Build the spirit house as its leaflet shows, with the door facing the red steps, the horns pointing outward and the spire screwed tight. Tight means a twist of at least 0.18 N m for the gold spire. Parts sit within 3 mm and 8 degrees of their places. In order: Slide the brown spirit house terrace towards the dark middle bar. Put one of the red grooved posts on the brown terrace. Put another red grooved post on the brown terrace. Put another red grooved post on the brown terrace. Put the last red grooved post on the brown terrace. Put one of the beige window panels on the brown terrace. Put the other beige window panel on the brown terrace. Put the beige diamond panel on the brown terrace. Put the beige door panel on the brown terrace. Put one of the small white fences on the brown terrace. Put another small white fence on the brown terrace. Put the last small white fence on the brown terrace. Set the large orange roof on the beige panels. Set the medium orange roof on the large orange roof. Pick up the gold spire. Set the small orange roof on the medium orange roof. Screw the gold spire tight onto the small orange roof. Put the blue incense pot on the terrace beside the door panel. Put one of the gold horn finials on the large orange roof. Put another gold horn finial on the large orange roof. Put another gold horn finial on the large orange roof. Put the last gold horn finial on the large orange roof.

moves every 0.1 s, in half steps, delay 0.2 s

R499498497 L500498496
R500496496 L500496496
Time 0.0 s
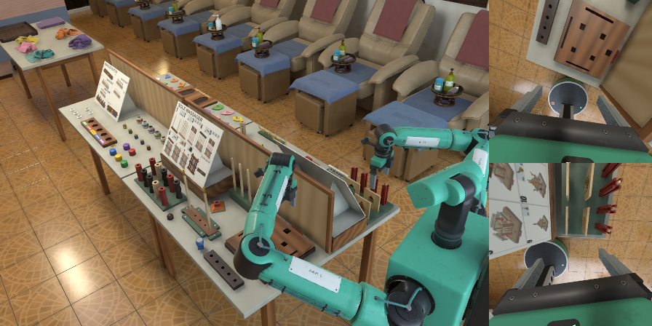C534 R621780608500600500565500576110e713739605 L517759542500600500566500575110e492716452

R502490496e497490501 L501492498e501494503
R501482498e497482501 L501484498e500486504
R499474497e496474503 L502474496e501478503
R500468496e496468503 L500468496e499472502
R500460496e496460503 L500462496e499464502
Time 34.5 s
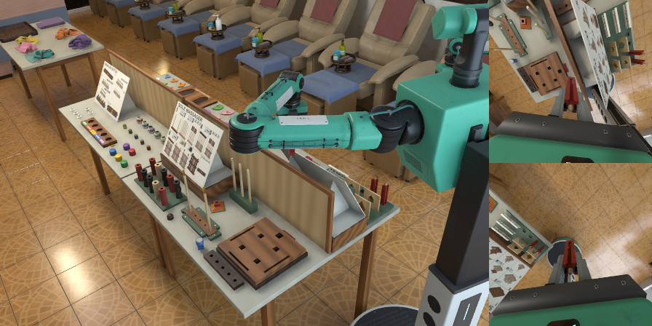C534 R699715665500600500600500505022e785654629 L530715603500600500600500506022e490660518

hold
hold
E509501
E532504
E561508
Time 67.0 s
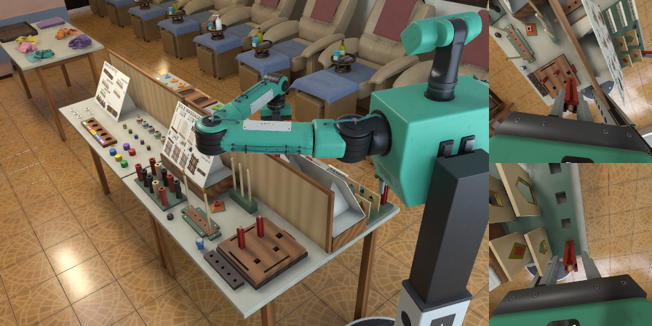C534 R637815632500600499580500559044e707699637 L516715601500600500600500494022e466662523

R502498499501500502469
R502498499
R502498499500500500500
hold
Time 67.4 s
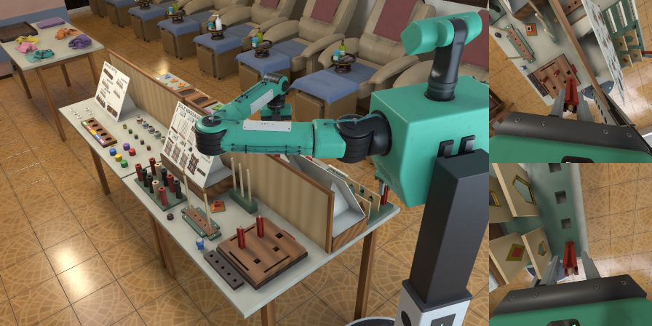C534 R637816632499600500580501559022e708699637 L516715601500600500600500494022e466662523

hold
hold
R502476499
R502448499
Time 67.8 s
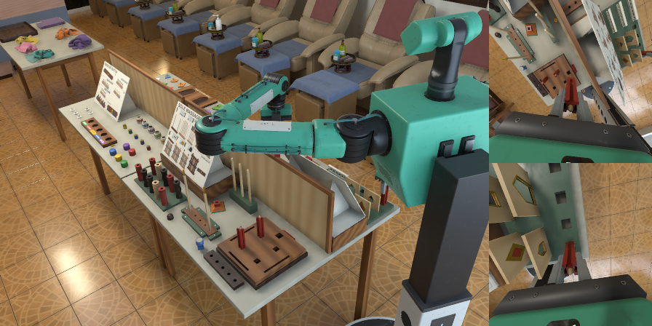C534 R637816632500600500580501559022e708699637 L516715601500600500600500494022e466662523

R509420498
R516402500500502500500e533432509
R532396505500510500500
R546400506500518500500
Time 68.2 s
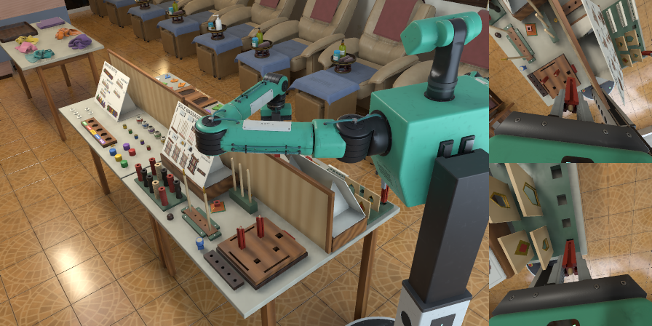C534 R639800632499600500581500559022e713689639 L516715601500600500600500494022e466663523

R558404509498522499500
R561406511498524499500
R564408509500524500500
R562408509500522500500e574442464
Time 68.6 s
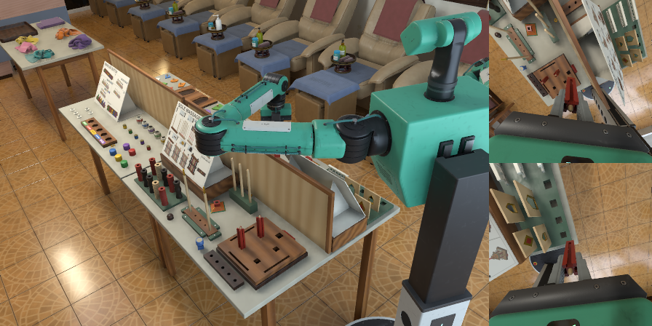C534 R648782634500600500588500548022e729675635 L516715601500600500600500494022e466663523

R561408511500522500500
R561406511499522498500
R561406511498522499500
R561408511500522500500
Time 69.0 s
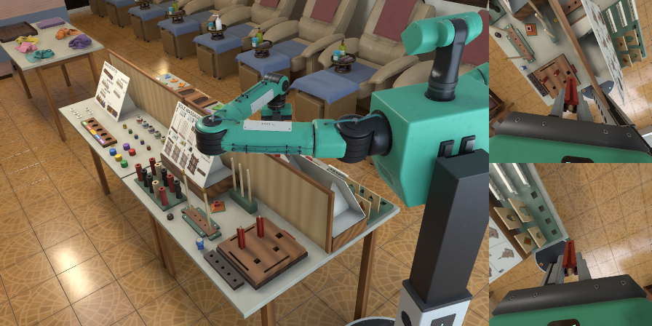C534 R661763637499600500594501533022e746664625 L516715601500600500600500494022e466663523

R561408511500522500500e562466440
R561408511501522498500e553468442
R559408510499522498500
R559408510499522498500
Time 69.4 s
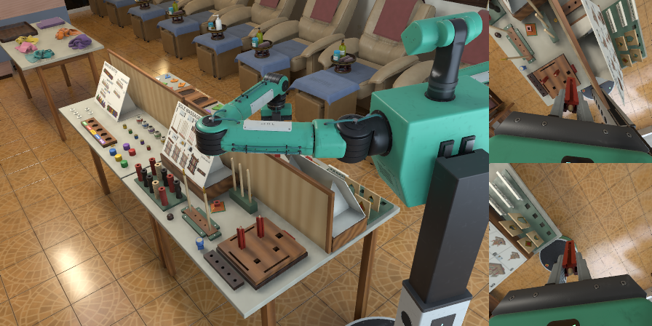C534 R674743640499600500599501517022e760657612 L517715601500600500600500494022e466663523

R559408510500522500500
R558414509500522500500
R546432506500516500500
R530452504499512498500
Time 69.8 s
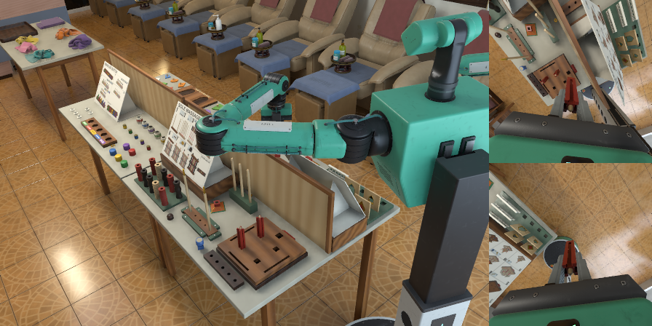C534 R686723642499600500600501501022e770656598 L516715601500600500600500494022e466663523

R514476502
R504490501
hold
hold
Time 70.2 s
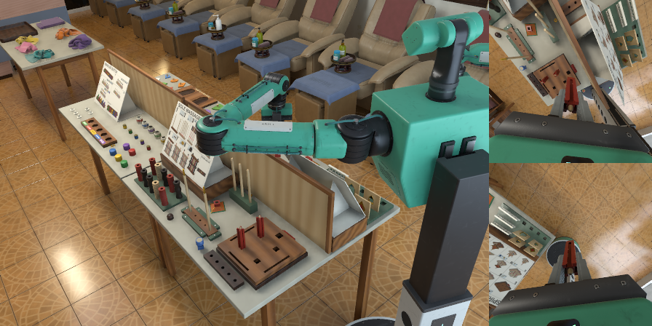C534 R692715643500600499600500494022e772655596 L517715601500600500600500494022e466663523

hold
hold
hold
hold
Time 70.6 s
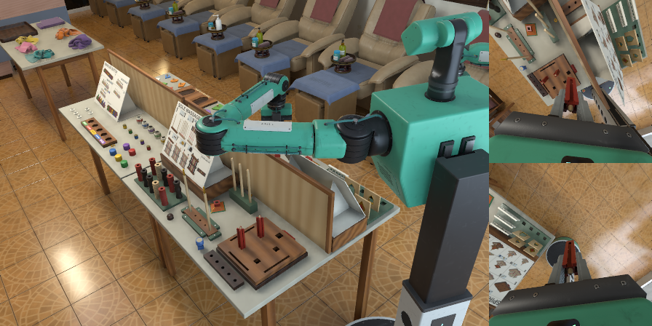C534 R692715643500600500600500494022e772655596 L517715601500600500600500494022e466663523

R499500498
hold
hold
hold
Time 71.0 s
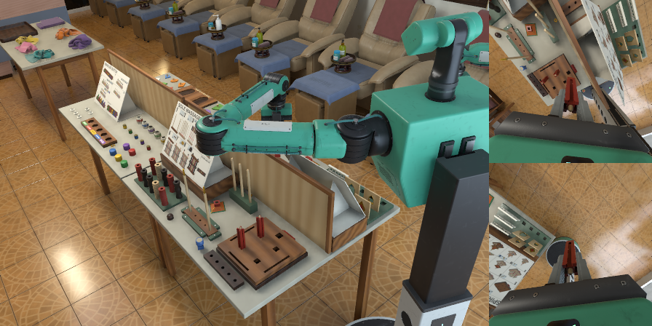C534 R691715643500600499600500494022e772655596 L516715601500600500600500494022e466663523

B499503504
B497513515
B494527532
B490540547
B487549559
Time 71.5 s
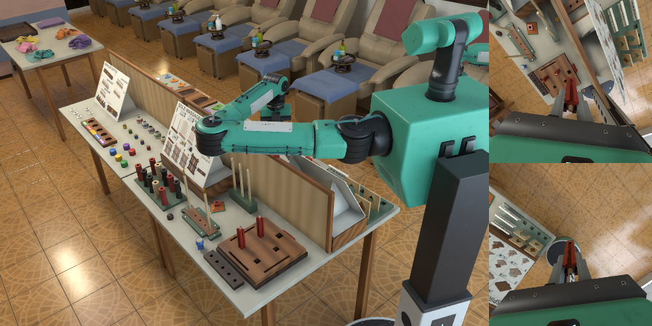C534 R686716644499600499600501497022e763656600 L513714597499600499600501497022e460663512

B485555566
B484557568
B484555566
R515502501501500503500 B487547558
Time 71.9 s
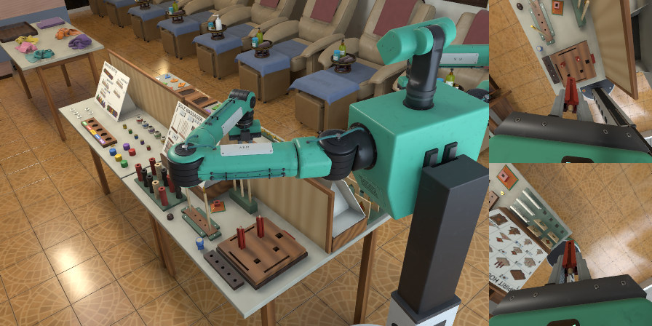C534 R640715639501600500599499515022e724655611 L477716562500600500599500515022e443663468

B490537546
R511502505 B494525530
B497511514
hold
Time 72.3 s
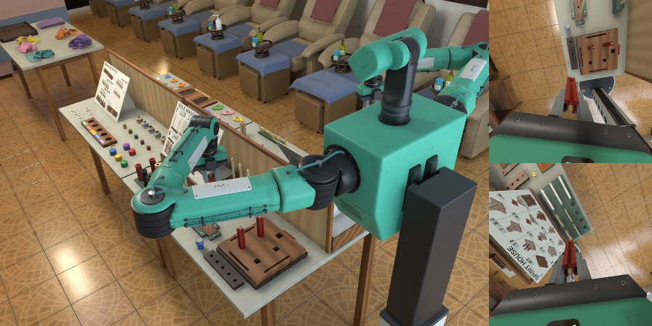C534 R603715628500600500595500531022e696656614 L455715525500600500595500530022e436663435

hold
hold
hold
hold
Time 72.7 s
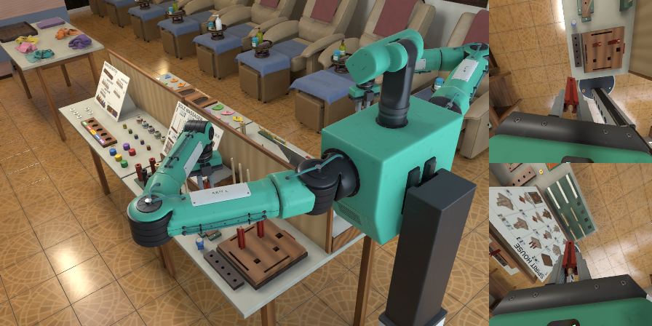C534 R603716630500600499595501531022e695656614 L456715527500600499595500531022e436663434

hold
hold
hold
hold
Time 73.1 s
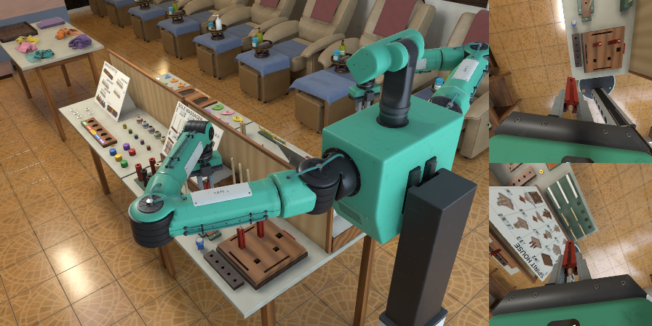C534 R602715628500600500595500531022e694656614 L454715525500600500595500531022e437663434

hold
L510520503500498500500
L520544510500494500500
L533568520500492500500
